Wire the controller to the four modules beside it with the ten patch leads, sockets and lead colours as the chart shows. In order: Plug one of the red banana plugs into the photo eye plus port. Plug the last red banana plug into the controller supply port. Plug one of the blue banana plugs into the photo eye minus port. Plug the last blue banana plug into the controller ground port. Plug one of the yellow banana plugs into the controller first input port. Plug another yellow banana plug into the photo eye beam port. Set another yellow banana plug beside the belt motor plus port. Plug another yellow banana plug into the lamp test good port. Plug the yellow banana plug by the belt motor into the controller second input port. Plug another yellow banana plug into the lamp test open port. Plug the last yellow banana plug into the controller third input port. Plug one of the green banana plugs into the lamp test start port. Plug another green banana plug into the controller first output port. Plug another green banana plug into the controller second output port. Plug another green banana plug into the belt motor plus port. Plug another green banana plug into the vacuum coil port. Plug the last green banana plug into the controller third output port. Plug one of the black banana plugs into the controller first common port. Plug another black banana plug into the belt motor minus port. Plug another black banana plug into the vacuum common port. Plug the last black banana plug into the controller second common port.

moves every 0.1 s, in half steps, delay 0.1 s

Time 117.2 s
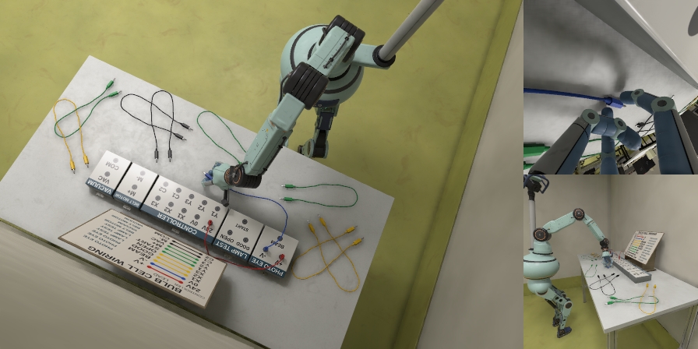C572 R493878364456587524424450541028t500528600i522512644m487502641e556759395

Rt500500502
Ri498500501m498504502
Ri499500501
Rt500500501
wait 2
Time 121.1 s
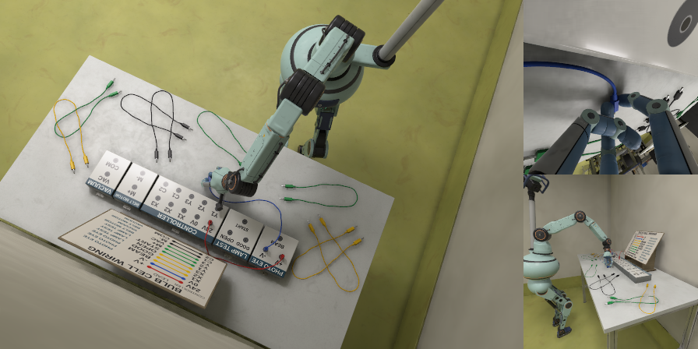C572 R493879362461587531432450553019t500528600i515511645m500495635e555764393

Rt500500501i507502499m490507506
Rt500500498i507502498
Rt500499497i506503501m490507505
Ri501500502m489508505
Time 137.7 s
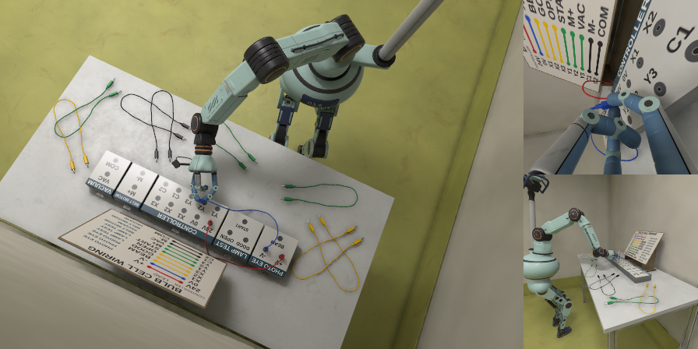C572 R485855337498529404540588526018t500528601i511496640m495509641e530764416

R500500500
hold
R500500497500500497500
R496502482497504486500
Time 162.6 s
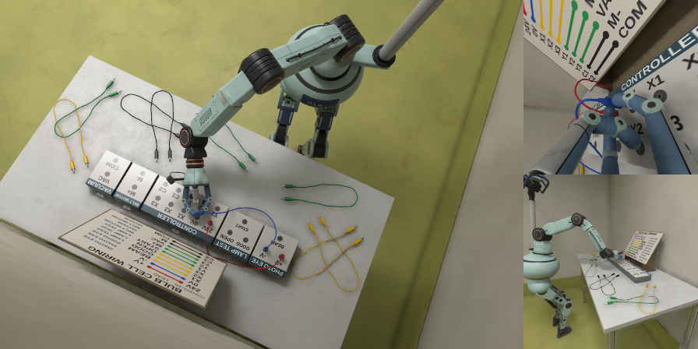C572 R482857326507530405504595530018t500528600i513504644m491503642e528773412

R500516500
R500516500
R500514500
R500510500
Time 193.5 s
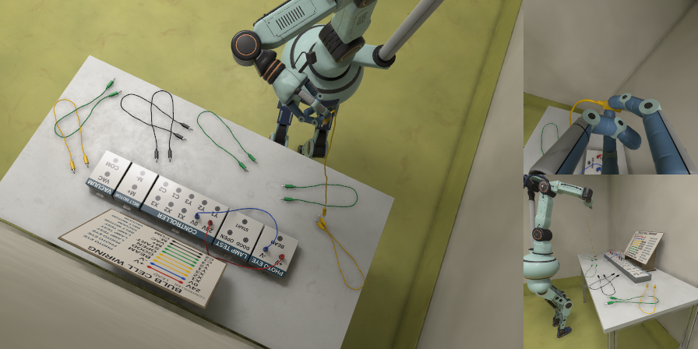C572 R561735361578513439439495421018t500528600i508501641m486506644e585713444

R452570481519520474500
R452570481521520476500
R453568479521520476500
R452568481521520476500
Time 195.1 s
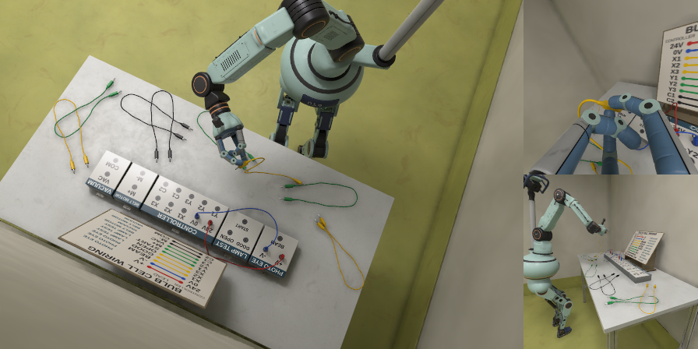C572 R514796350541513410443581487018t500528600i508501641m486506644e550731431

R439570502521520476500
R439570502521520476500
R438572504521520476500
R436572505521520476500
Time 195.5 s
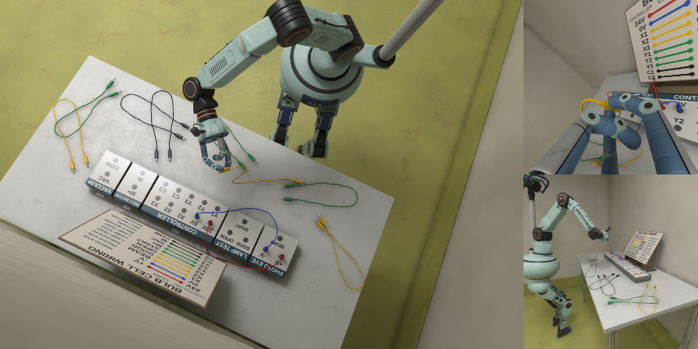C572 R500811351531521407459591507018t500528600i508501641m486506644e541739429

R435574504522522474500
R436576502521522476500
R435578501521520476500
R432580501521520476500
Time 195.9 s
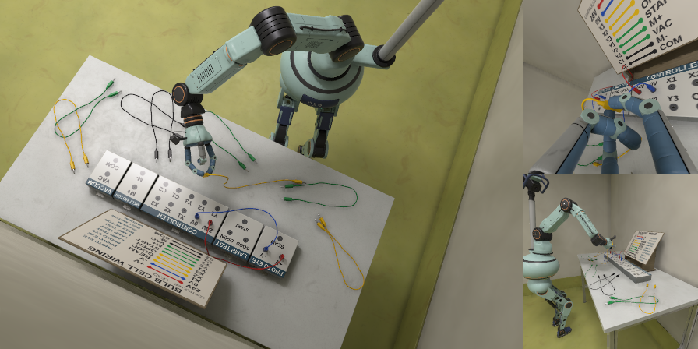C572 R486828351522530407480594526018t500528600i508501641m486506644e532749428

R434578499520520477500
R445572491517518480500
R460562481514514483500
R483546469510510490500
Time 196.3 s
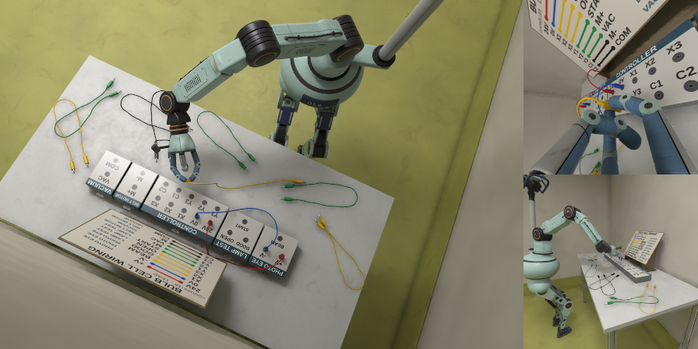C572 R471845351516540410502591541018t500528600i508501641m486506644e523763427

R500528463
R504512476
R501504493
hold
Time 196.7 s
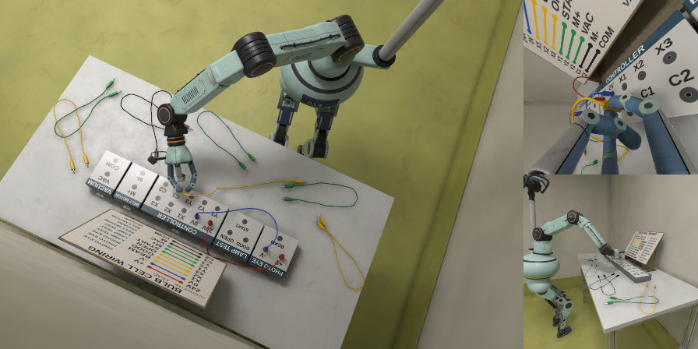C572 R469853344515543411508589545018t500528600i508501641m486506644e522770423

hold
hold
hold
hold
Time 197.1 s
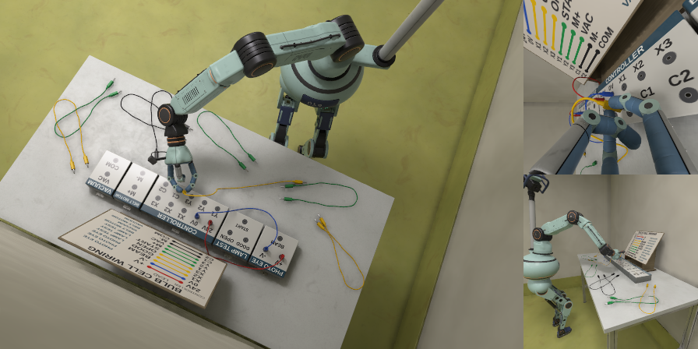C572 R469853344514543411508589545018t500528600i508501641m486506644e522769423

hold
hold
hold
R500504475494500497500
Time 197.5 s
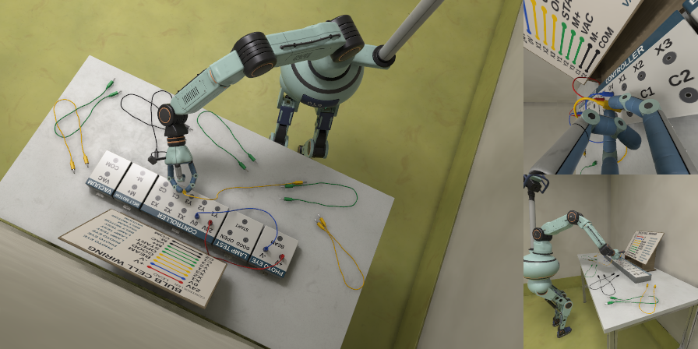C572 R469853344514543411508589544018t500528600i508501641m486506644e522769423

R501508448489502494500
R501512439487502493500
R498514445489502494500
R498516459490502496500
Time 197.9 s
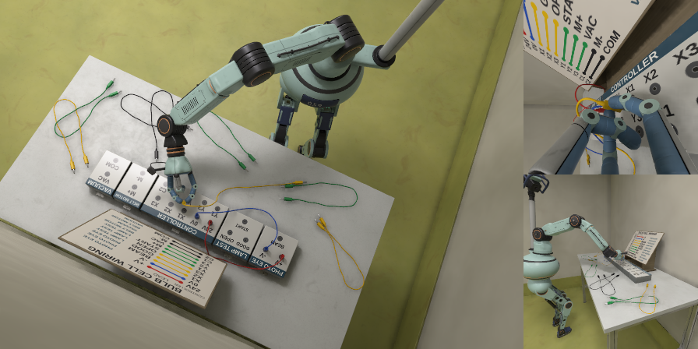C572 R469854334515536408512592538018t500528600i508501641m486506644e522776420

R498518473493502496500
R500512486
hold
hold
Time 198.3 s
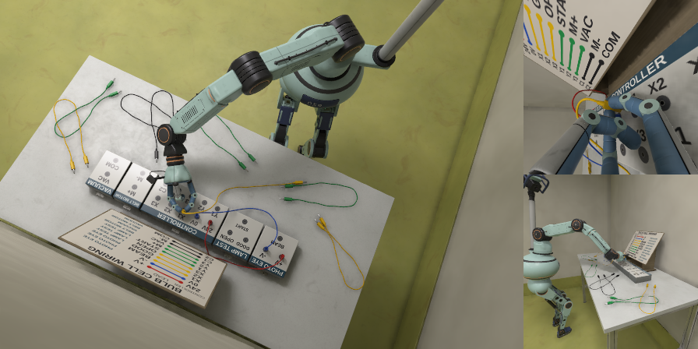C572 R469857328516532407514593534018t500528600i508501641m486506644e521784417

hold
R501504501
R501510501
R500516500
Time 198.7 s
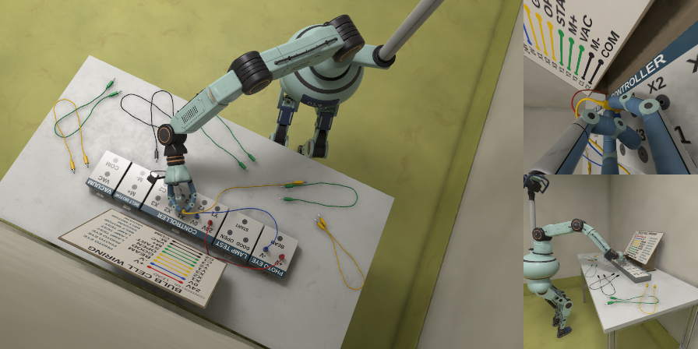C572 R469858329515532406514593534018t500528600i508501641m486506644e521784417

R500516500
R500510506
R500504508
R499508510
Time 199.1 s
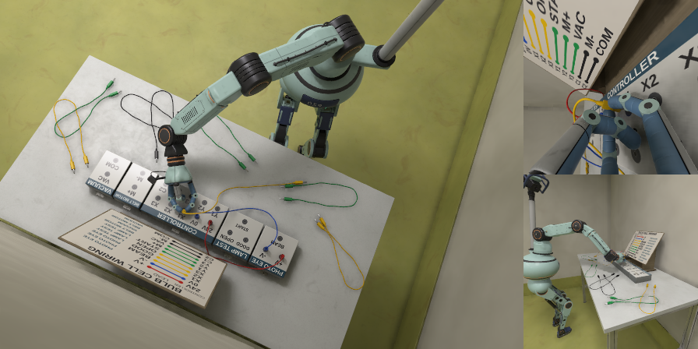C572 R469860329515532406514593534017t500528600i508500641m486504644e521786417

R499512510
hold
R500506500500500500500
hold
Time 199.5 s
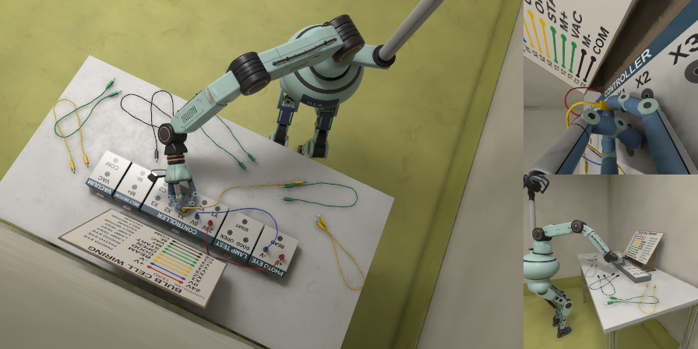C572 R469861331515532406514593534017t500528600i507498641m486504643e520786418

hold
hold
R500502500
R500504500499502496500
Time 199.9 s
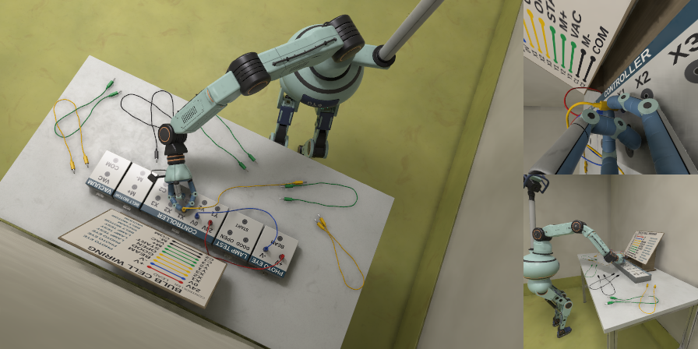C572 R469862331515532406514593534017t500528600i507499640m486504643e520786418

R499506501498502493500
R499508501500502494500
R500512500
hold
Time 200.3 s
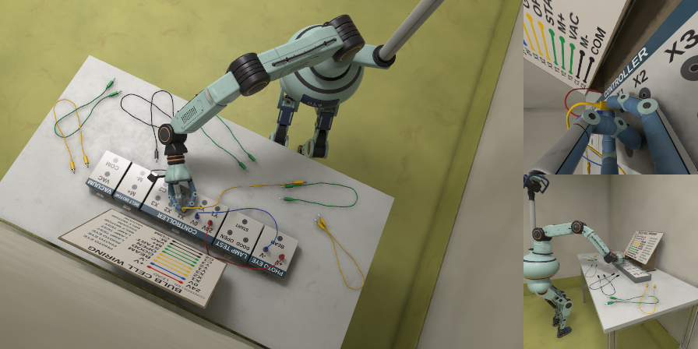C572 R469862331515531406517593533017t500528600i507498640m486504643e520787418

R500512500t500499498
Rt500498498
Rm508501497
Rt500500501i509505504m494504499
Rt500502503i507504501
Ri506504500m494504499
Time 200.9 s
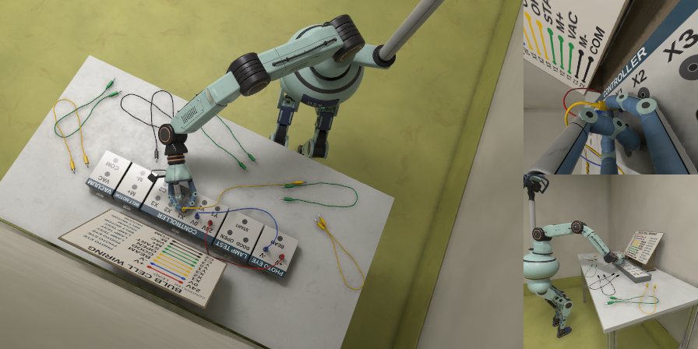C572 R469863331515531406517593534017t500526598i507496640m485504643e520787418

Rt500500498i505506500m495503500
Rt500498498i504509501m498501501
Rt500497500i505512503m500500501
Rt500499499i506515505
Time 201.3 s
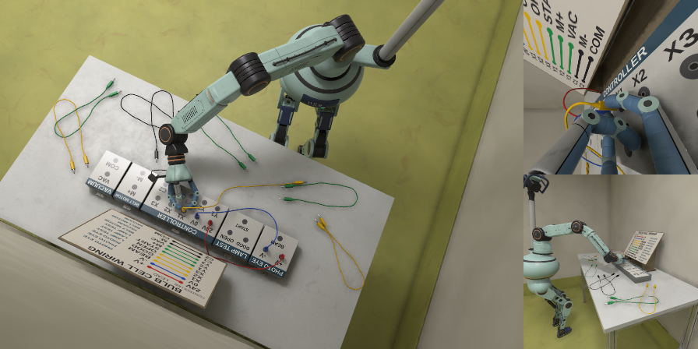C572 R469862331514532406516593534024t500527598i508495637m479508642e520787417

Rt500501500i507517507m501499500
Rt500502501i508517507
Rt500502502i508516507
Rt500502503i509515506
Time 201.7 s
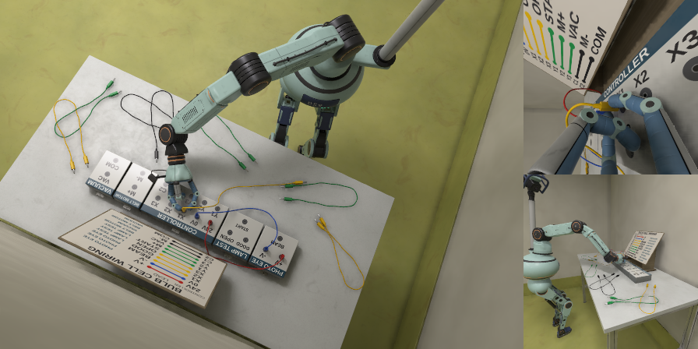C572 R469862331514532406516593534023t500526598i510500641m479507643e520787417

Rt500501503i508512504
Rt500501503i506509501
R500512503500500497500t500500501i504507499
R501498501506494508500t500500498i505506499
R500480500512490520500t500499498i505506499
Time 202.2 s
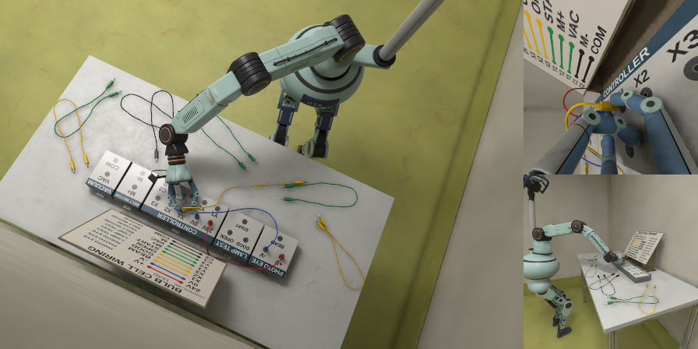C572 R469862331514533407515593535026t500528602i513500642m479507643e520786417

R503466497514488525500t500499497i507505500
R506464497516488527500t500500499i504503503m502501502
R503476497512494517500i499501503m504502502
Rt500500501i496500502m504502502
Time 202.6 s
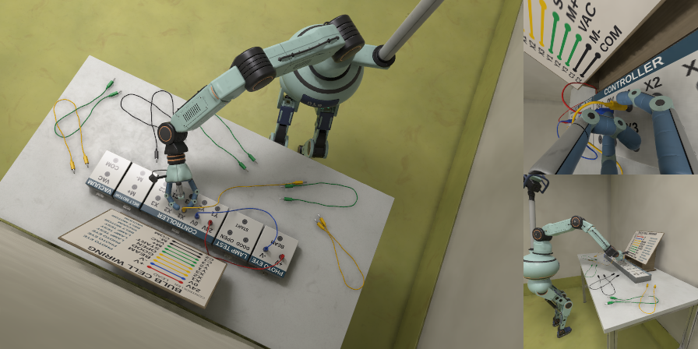C572 R470857331514545412495589545031t500527599i520508642m480507643e523777417

Rt500500502i497501502m502501502
hold
Rt500501502i493498501m507497501
hold
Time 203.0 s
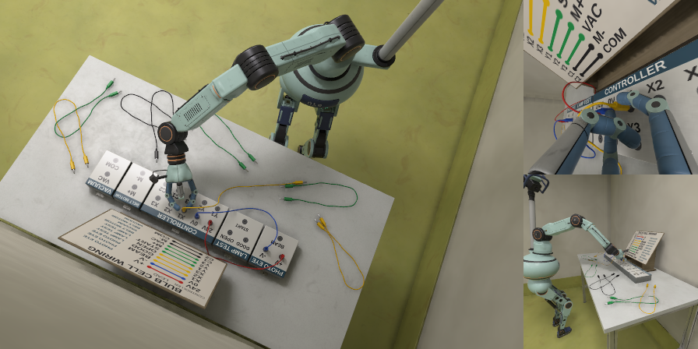C572 R470856330514547413493588547029t500528601i517509646m483509646e524775416

Ri493496500m508496499
Ri492495498m509495497
Ri492496498m510495496
Ri490497497m511496496
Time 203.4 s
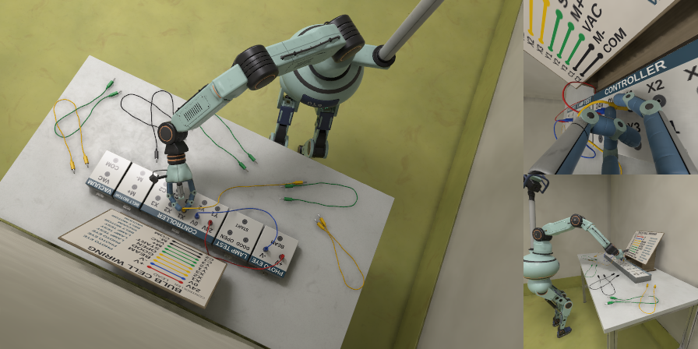C572 R470856331514547413493588547019t500529602i511505647m489505647e524775416

Ri489498497m512497496
Ri487499495m513497494
Ri484500493m516497491
Ri483500491m517499491
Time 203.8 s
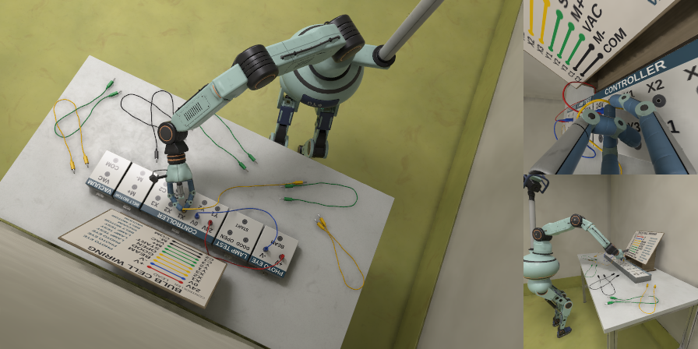C572 R470856331514547413493588547014t500529602i508502647m492502647e524775417

hold
hold
R500512500
R500522500
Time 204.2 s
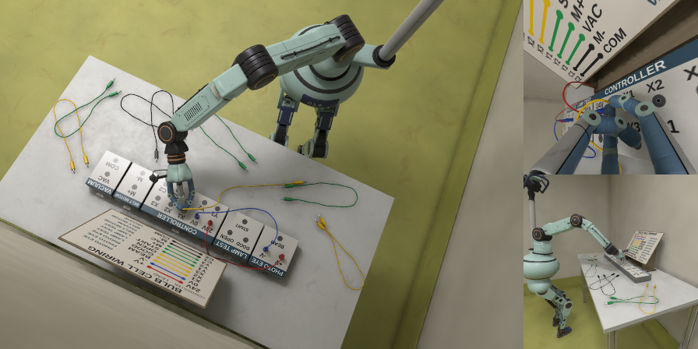C572 R470856331514547413493588547013t500529602i507502646m493502646e524775417

R500530500t500499498i496501498m505501498
R500536500t500499499i493505498m508505498
R500538500i492508498m508508498
R501538499t500500501i494509500m506509500
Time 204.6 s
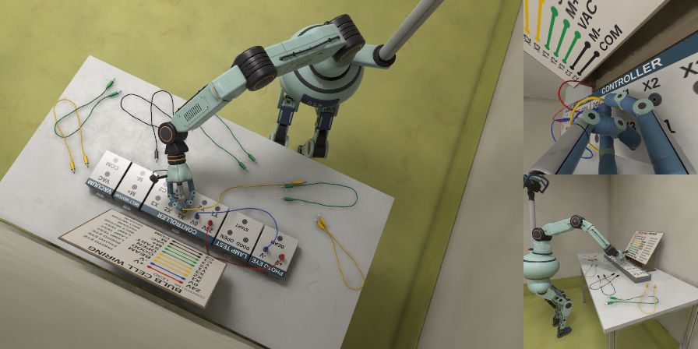C572 R470859331514547413493589546017t500528601i508493643m493493642e523778416

R501534499i496510502m504510502
R501528499i498512504m502512504
R500520497
hold
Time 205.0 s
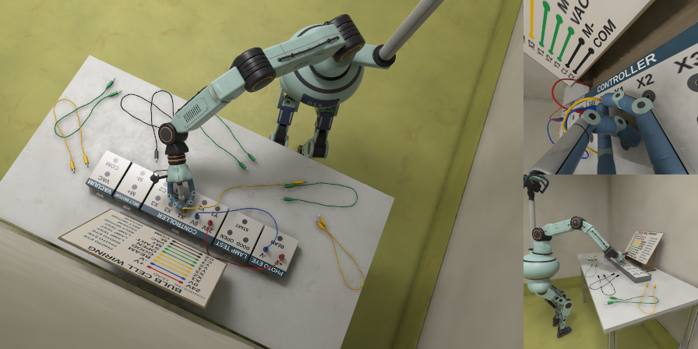C572 R470861332514546412493589546019t500528602i507491641m492490641e522779417

hold
R500494494
R501472493
R501476493
Ri494506499m508506499
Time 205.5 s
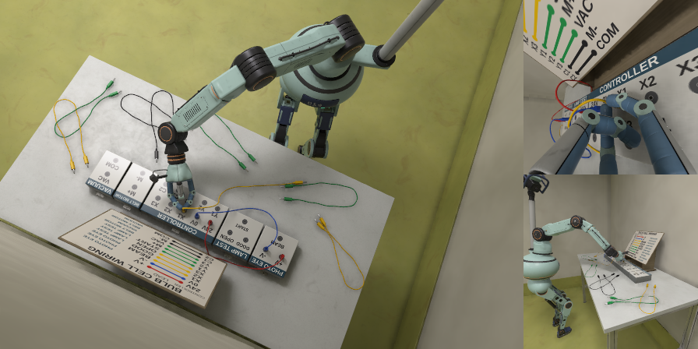C572 R470859332514547413493588547013t500528602i507500645m492500645e523777417

Ri491502496m512502495
Rt500500501i488500494m515500493
Rt500501500i503506499m499506499
Rt500499498i505506500m496507500
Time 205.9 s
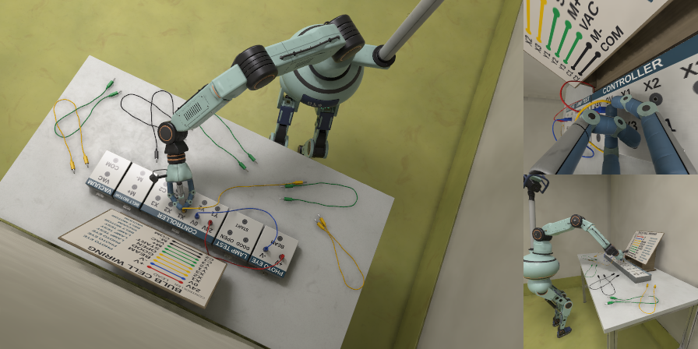C572 R470857331514547413493588547015t500528602i508505646m493505647e524776417

Rt500499497i505506499m495506499
Ri506504499m494504499
Ri507503499m493503499
Ri508502501m491503501
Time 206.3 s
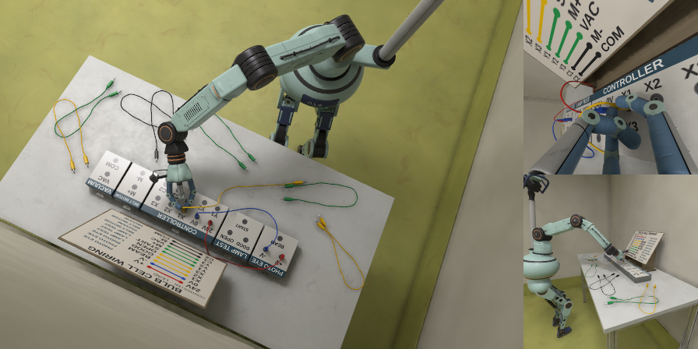C572 R470857331514547413493588547022t500528600i512511645m490508644e524776417

R500500500t500500501i505501502m488504503
Rm494502502
Rt500501502m499501502
Rt500501502i500499501
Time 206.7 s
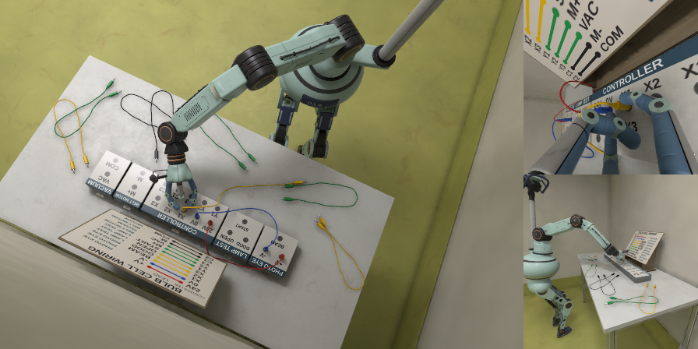C572 R470857331514547413493588547034t500528600i519512646m479512646e524776417

hold
Rt500500501m501499500
hold
R499498504
R496484527503504497500
R492470554503508497500
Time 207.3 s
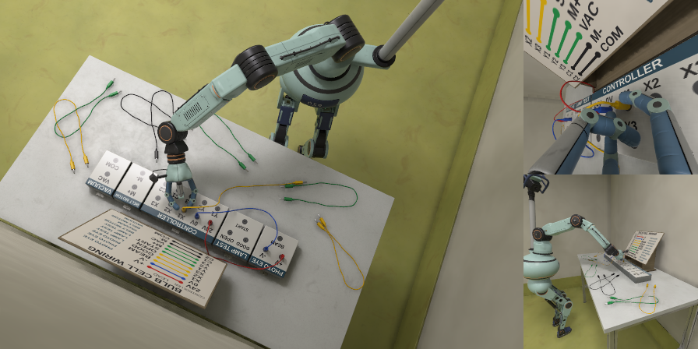C572 R470857332514548413493588547033t500528603i519511647m480511647e524776417

R491464564503504506500
R495470557504494516500
R512480539505484524500
R530490527505478527500
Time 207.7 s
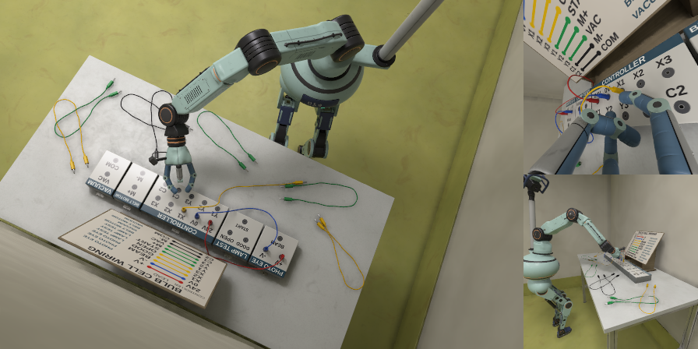C572 R468850345510551414487586549033t500528602i519511647m480511647e525765423

R540496516505474527500
R543500511503472528500
R541502507502470527500
R540504505502470524500
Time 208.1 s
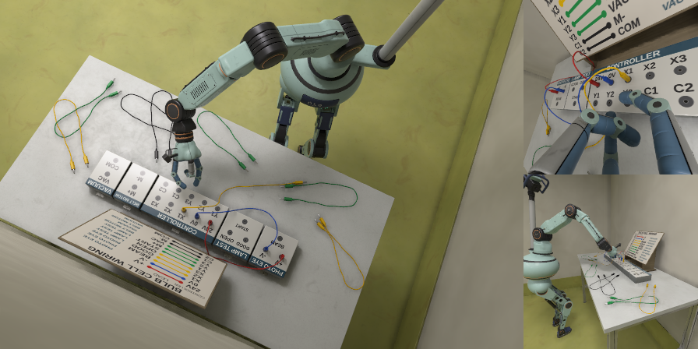C572 R477849348514555418460579546033t500528603i519511647m480511647e528758424

R537504505500472525500
R537504505500470525500
R537502505500470525500
R535502504499470524500
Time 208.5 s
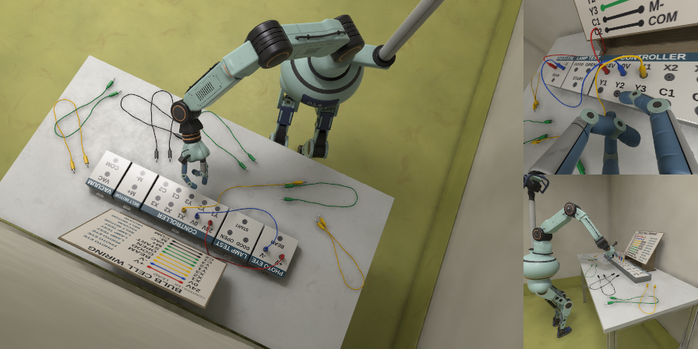C572 R485850350521559422436568535033t500528602i519511647m480511647e531755423

R535504504499470524500
R535504504499470524500
R533502504497470523500
R533504504496470521500
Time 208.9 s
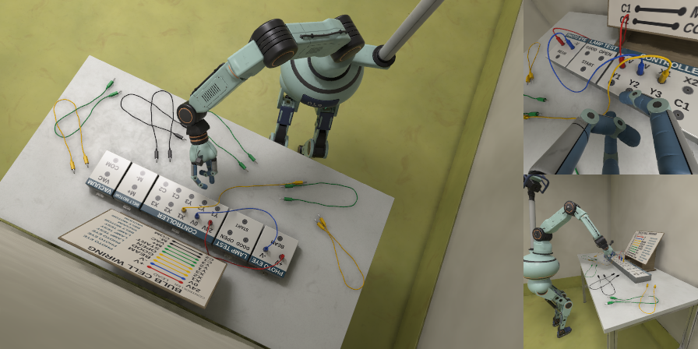C572 R493851351526563426418555518033t500528603i519511647m480511647e534752422

R533504501495470523500
R533504501495468523500
R531504502495468523500
R530502504496470521500
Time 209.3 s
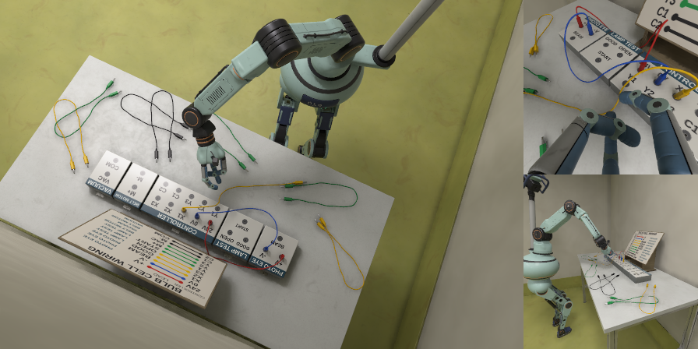C572 R501852351531565431408539495033t500528602i519511647m480511647e536750420

R531504502495468520500
R531504502493468521500
R531504502493468521500
R531502502493468518500
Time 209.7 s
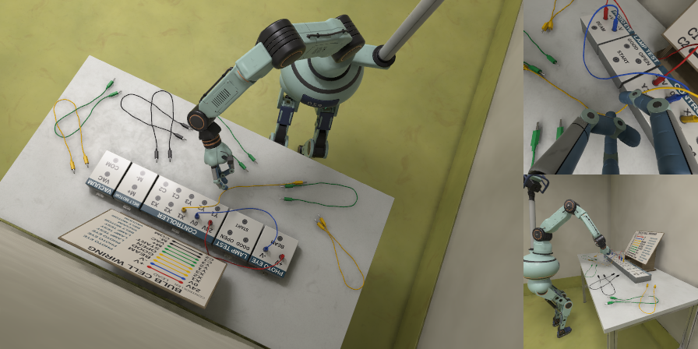C572 R508853352536568436407523472033t500528602i519511647m480511647e538749419

R531504502493468518500
R528504502492468520500
R530504501492468520500
R530504501492468517500
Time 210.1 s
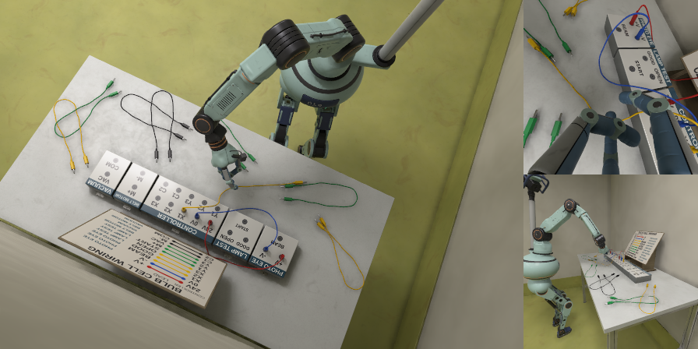C572 R515854353541570441414506449033t500528603i519511647m480511647e541747418

R528502502492466517500
R527502501492468517500
R517502500494482509500
R504502501499494501500
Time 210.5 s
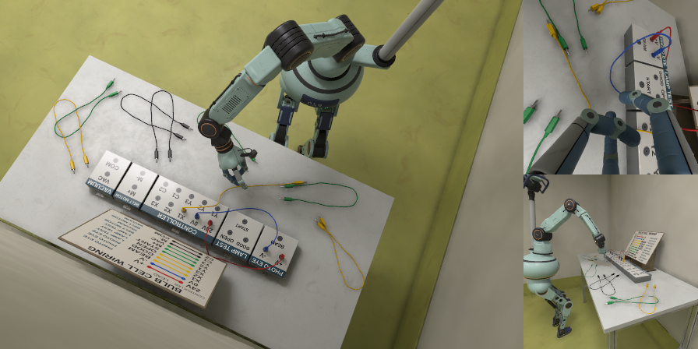C572 R521855353544572446428492431033t500528602i519511647m480511647e543746416

hold
R500500500500500500500
R503500500499498501500
R513500501496486507500
